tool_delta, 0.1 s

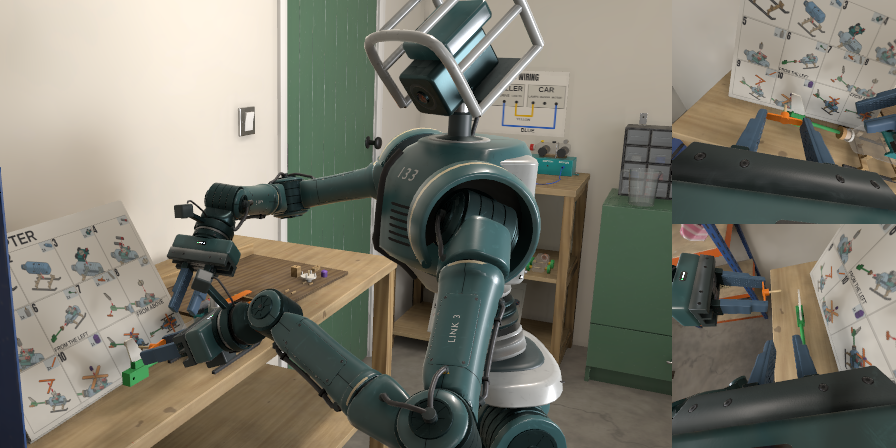R -245 422 1143, -25 71 -66, -94 -1 35, 24. L -257 447 1022, -86 39 34, 35 -4 94, 47. Base. Camera 1423, 0 24 97, 100 -2 0

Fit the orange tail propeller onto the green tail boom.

R502504508499500501500 L491497500498504502497 B500500500
